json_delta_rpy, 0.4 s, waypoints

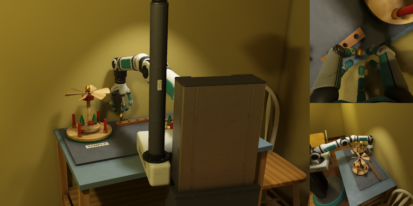R 786 208 93, 0 1 -100, 98 21 0, 45, tips 0 -31 147, 29 -10 147, 18 25 147, -18 25 146, -29 -10 146. Base. Camera -1076 418 772, 92 -20 -33, -21 -98 2

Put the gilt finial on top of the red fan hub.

{"arm": {"position": {"x": 0.4, "y": 0.3, "z": -2.0}, "rotation": {"roll": -0.4, "pitch": 0.0, "yaw": -0.3}, "grip": 0.29, "thumb": {"thumb_x": 0.0, "thumb_y": -0.6, "thumb_z": -0.2}, "index": {"index_x": 0.7, "index_y": 0.2, "index_z": -0.3}, "middle": {"middle_x": -0.4, "middle_y": -0.7, "middle_z": -0.3}, "ring": {"ring_x": -0.2, "ring_y": 0.0, "ring_z": -0.1}, "little": {"little_x": -0.7, "little_y": -0.4, "little_z": 0.0}}, "base": {"forward": -0.2, "left": -0.2, "turn_left": 0.0}}
